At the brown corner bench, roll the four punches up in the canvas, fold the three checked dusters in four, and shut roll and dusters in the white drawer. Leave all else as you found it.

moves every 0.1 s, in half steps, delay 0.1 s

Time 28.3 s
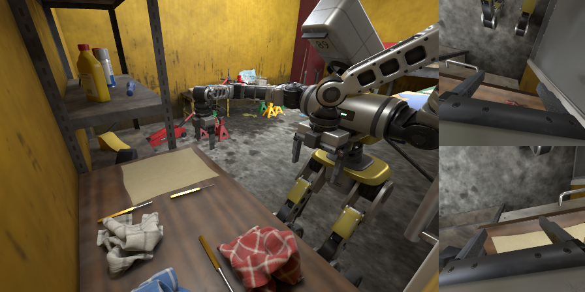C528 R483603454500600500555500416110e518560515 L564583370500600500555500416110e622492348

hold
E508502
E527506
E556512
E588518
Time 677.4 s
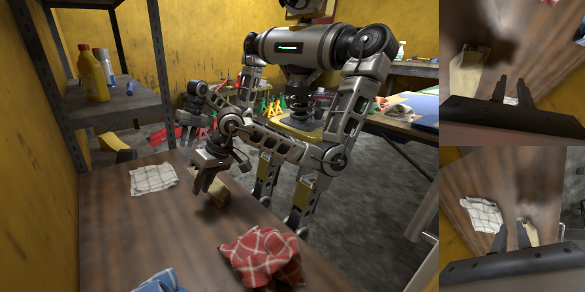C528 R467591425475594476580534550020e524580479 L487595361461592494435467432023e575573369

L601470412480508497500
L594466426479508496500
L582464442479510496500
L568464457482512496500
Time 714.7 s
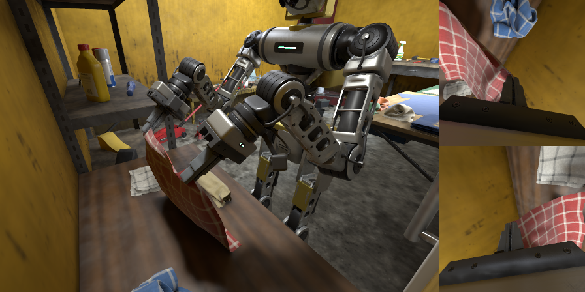C528 R450554379442565450555576535002e498563462 L485555326426565483457434439002e573568359

R523450516495500509500 L525450517501502510500
R526450516495500509500 L528450519504500509500
R527452517495500509500 L529450518503500511500
R529454518496502507500 L529454518503502511500e499502502
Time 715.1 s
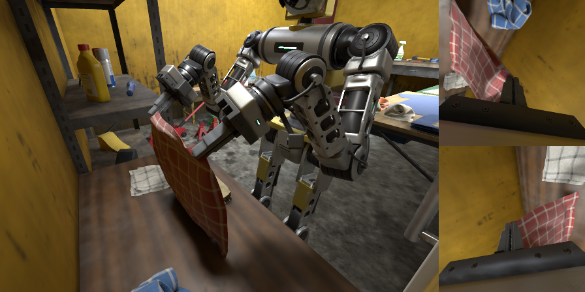C528 R455544383438559448549581532002e498562462 L490544330421559484462431438002e574568359

R528462519496502507500 L528462519501502510500
R526470518495500509500 L528468519501502510500
R527480517495500509500 L528478519502502508500
R527488517496500507500 L528486519502502508500
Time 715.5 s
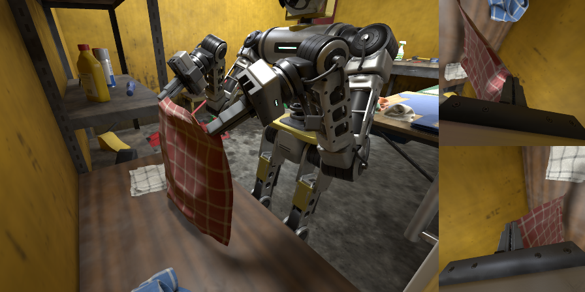C528 R462535387435553446545585529002e498562462 L497536334416553486466429438002e575569359

R526496518497500505500 L527494517503502507500
R525498517 L526498518503504507500
R526500516498500503500 L526500516502504504500
R527500517 L526500516501504503500e512510515
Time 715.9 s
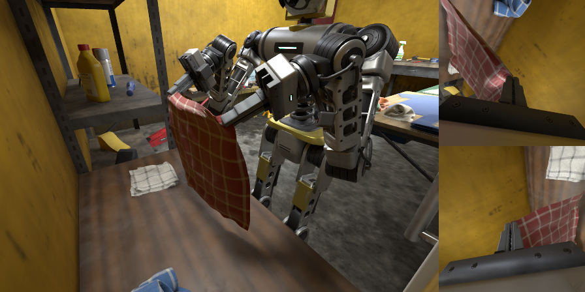C528 R468533391433549444541587526002e499565464 L503534338413548488469429437002e579571362

R526498518498500503500 L526498518502506504500
R525498517498500503500 L526498518502506504500
R526500516500500504500 L526500516502504504500
R524500515498500503500 L524500515502504504500
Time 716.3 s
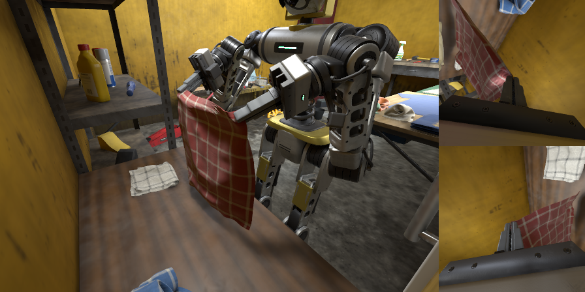C528 R474533395432546443539589525002e501567467 L509533342411546493468429437002e583574365

R520500513 L520500513
R514498508499502502500 L514500508501502503500
R507498504 L507500504
hold
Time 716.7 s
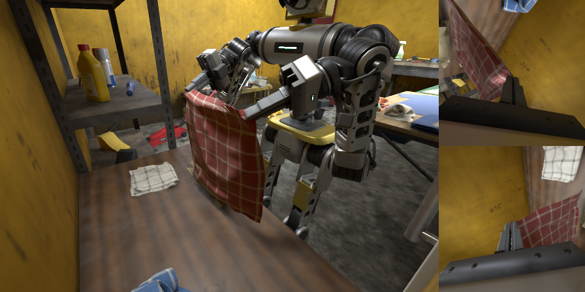C528 R478533397431544443537590524002e502568467 L513533344410544495469429437002e585575366

hold
hold
R500500500
hold
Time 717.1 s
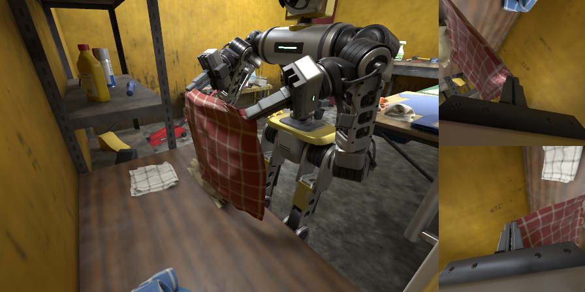C528 R478533397430544443537590524002e502568467 L513533345410544495469429437002e585575367

hold
hold
hold
hold
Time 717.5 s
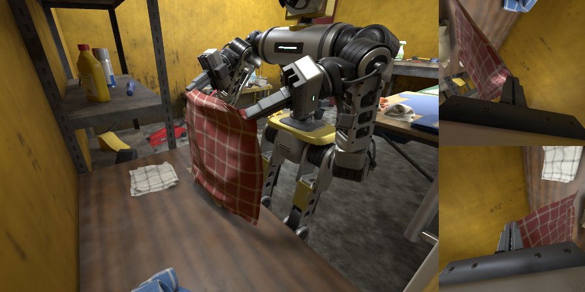C528 R478533397430544443537590524002e502568467 L513533345410544495469429437002e585575367

hold
hold
hold
hold
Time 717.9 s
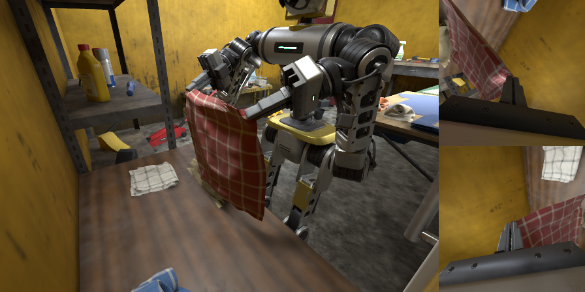C528 R478533397430544443537590524002e502568467 L513533345410544495469429437002e585575367

hold
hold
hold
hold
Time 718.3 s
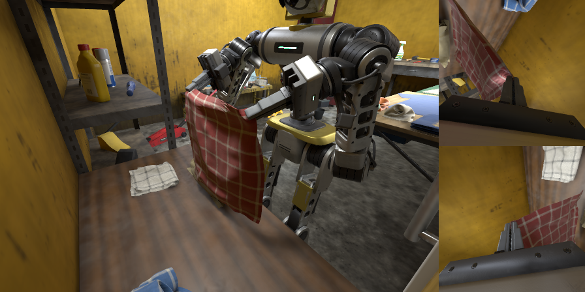C528 R478533397430544443537590524002e502568467 L513533345410544495469429437002e585575367

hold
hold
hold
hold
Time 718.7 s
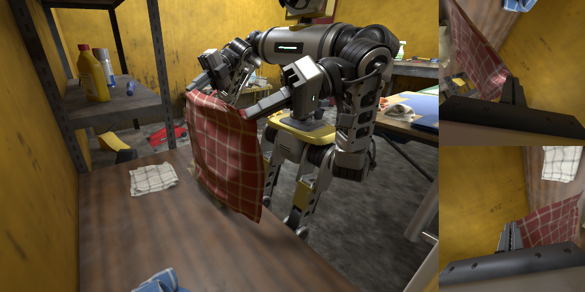C528 R478533397430544443537590524002e502568467 L513533345410544495469429437002e585575367

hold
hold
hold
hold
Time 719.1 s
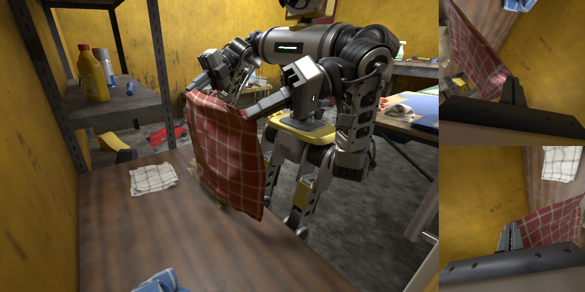C528 R478533397430544443537590524002e502568467 L513533345410544495469429437002e585575367

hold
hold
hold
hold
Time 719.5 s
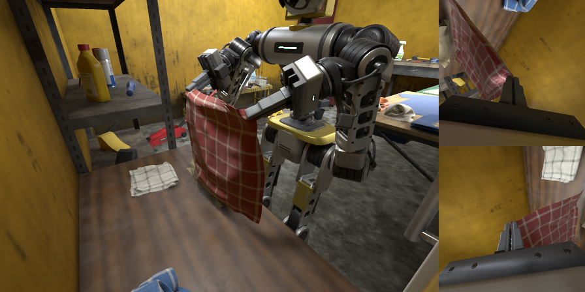C528 R478533397430544443537590524002e502568467 L513533345410544495469429437002e585575367

R498512499e509508508 L498510499499498497500
R495524497501498498500e512512515 L493520496
R489532495503498495500 L486528492499496495500
R482532491503498495500 L482532487498496492500
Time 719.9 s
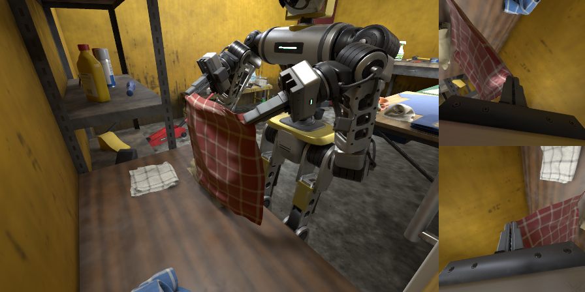C528 R477536397431545443538589525002e504569469 L512536344411545494468429437002e586576368

R474530484504500493500 L474530482496496491500e493498500
R468524480504500493500 L469524478496496491500
R464522478504500493500 L465522476496496491500
R464524478504500493500 L465524476496498491500
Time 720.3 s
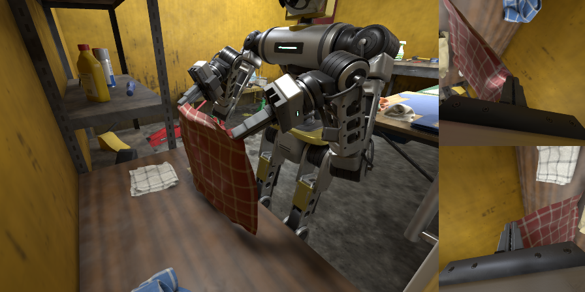C528 R470543393434551445543586528002e503569470 L505543339415552490464430438002e584575367

R467524477504500493500 L467524477496498491500
R469526478505500491500 L469526478496498491500
R469528481505500491500 L470528479496500491500
R469528481506500494500 L470530479496500491500
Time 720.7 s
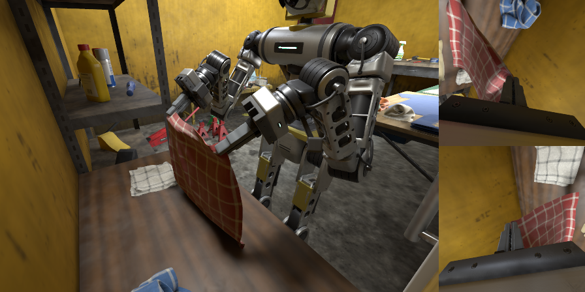C528 R463549388438557447548582531002e502568469 L498549335419558489460432439002e582573364

R471530482506500494500 L472530481496500491500e483494497
R473532483505500491500 L474530482497500489500
R474534484505500491500 L474532484497502489500
R474534484505500491500 L477534484495502490500
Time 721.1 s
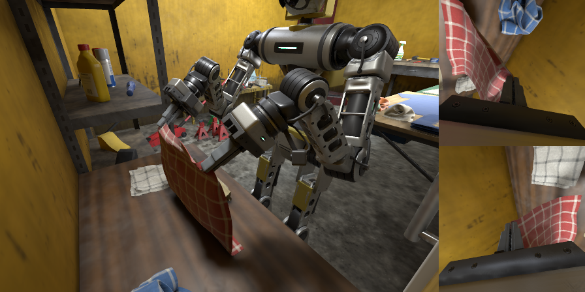C528 R457556384441563449553577535002e500567467 L491556331424564488454434441002e578571362

R476536485505500491500 L477538484494504491500
R476538485504500493500 L477538484495504490500
R478538486504500493500 L479538485495504490500
R478538486505500491500 L479538485495504490500
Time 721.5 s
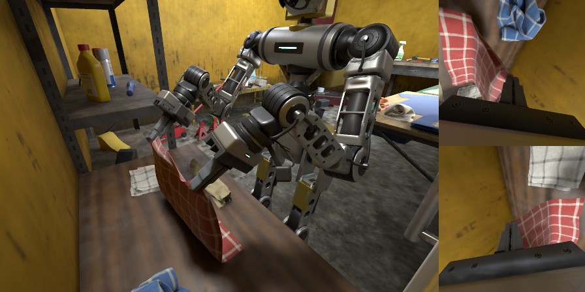C528 R452565380445568451557573538002e499565466 L486564327429569488447435445002e577570360

R476536485505500491500 L477538484493504489500
R474536484507500493500 L475534483493506489500
R474536484506502494500 L477534484495508490500
R476534485504502493500 L475534483494508491500
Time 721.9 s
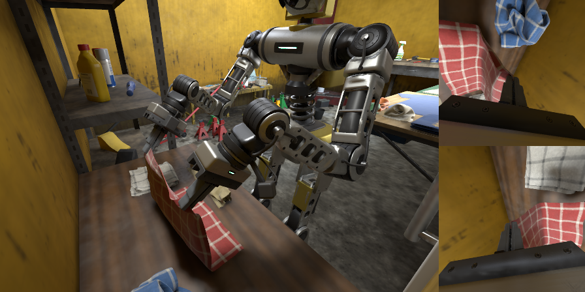C528 R447572377449573454561568540002e498564463 L481571324433574488440437450002e574568359

R474534484505500491500 L475534483492508490500
R474532484505500491500 L475532483493508489500
R480526487503500495500 L481526486495506492500
R485518493502500497500 L486518492496504495500
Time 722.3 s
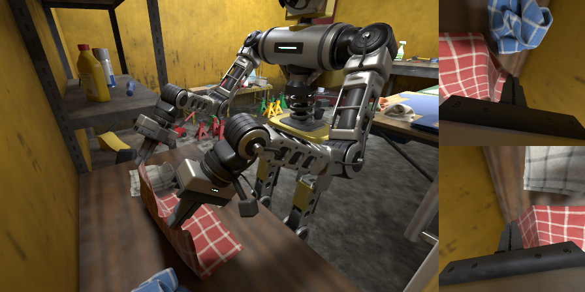C528 R442579374453577457565563542002e497560459 L476579321438578488433440457002e570565356

R492508498 L494510494498502496500
hold
hold
hold
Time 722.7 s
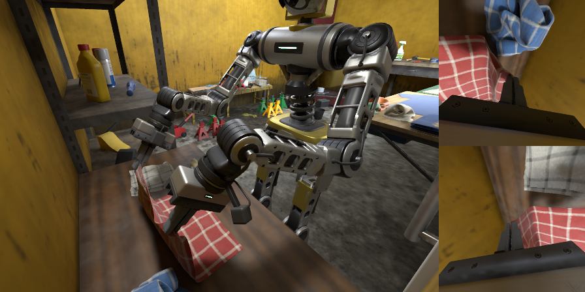C528 R440581373454578457566562543002e496559458 L475581320440579488431441458002e568563356

hold
hold
hold
R507504504503500499500 L510502506497508498500e505504503
R517508510504500498500 L522506511496516495500
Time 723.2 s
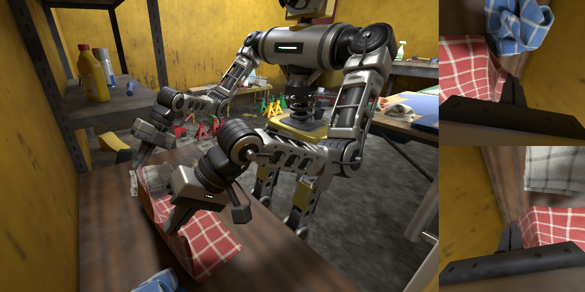C528 R441581373455578457566562543002e496559458 L475581320440579489430441461002e569564356

R530512516 L533512515494522494500
R535516519502502497500 L540516520492528490500
R536520522505502496500 L541520521490532489500
R534522521506500494500 L539524521492532490500
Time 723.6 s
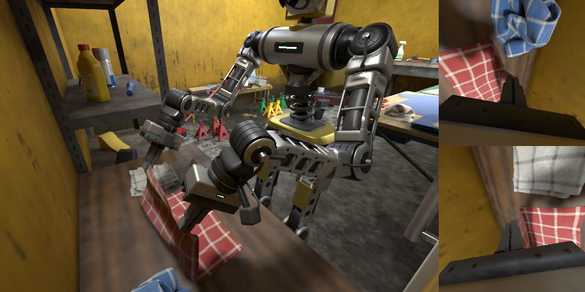C528 R448584377456580459567559544002e499564462 L483584324443582496420443479002e576565354

R533526518 L539526521494530491500
R533528518503500495500 L538528519494528491500
R532532517503500495500e525522513 L533532518493526493500
R530536516503500495500 L532536517493526493500
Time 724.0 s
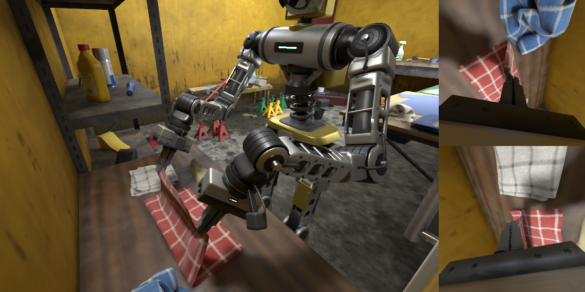C528 R455590381459583461569556546002e504568466 L491590328448585503415447499002e583567353

R528536515 L532538517494526494500
R528536515504502498500 L532538517494526494500
R528538515505500496500 L529536518494524494500e523508505
R527538517503500495500 L529536518494522494500
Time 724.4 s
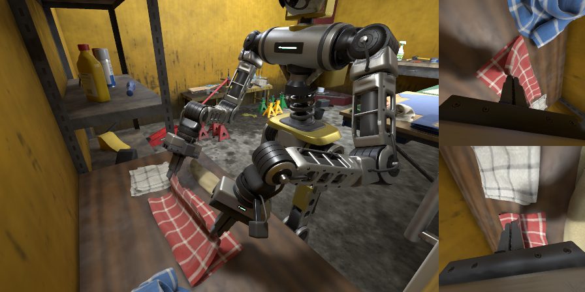C528 R462599384461585463571553547002e508572469 L498598332452588508414452518002e589568353

R527536517502500497500 L528538519496520495500
R526534516502500497500 L526536518496520495500
R520530513502500497500 L520530513496518495500
R514522508 L514520508498512496500
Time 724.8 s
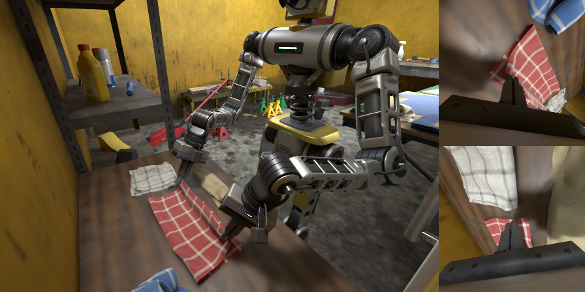C528 R467605387463586465572550547002e511574472 L503605335457589512416455531002e593569353

R509512505501500498500 L509512505499506497500
hold
hold
hold
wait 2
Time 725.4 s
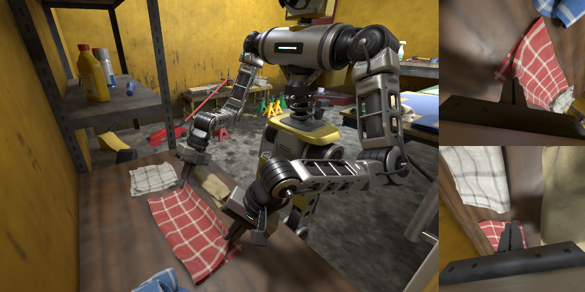C528 R468607388464586465573550547002e513575474 L504607336458590513417457535002e594569353

Le493508515
Le485520533
L500500500e477526545
Le472524549
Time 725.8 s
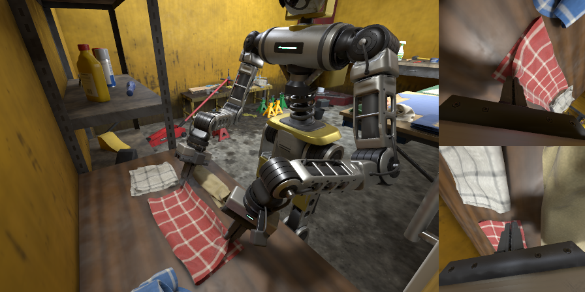C528 R468607388464586465573550547002e513575474 L504607336458590513417456534002e593571356

Le470520549
Le469518547
hold
hold
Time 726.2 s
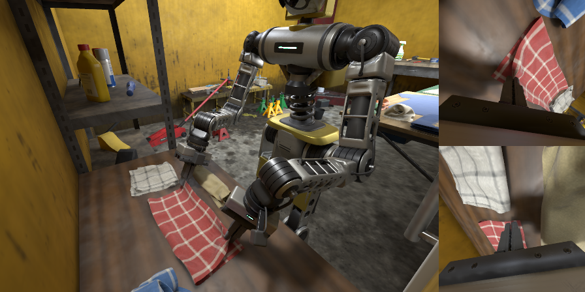C528 R468608388464586465573550547002e513575474 L504607336458590513417456534002e586575367

hold
hold
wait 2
R500500500500500500512 L500500500500500500512
R500498500500500500513 L501500498
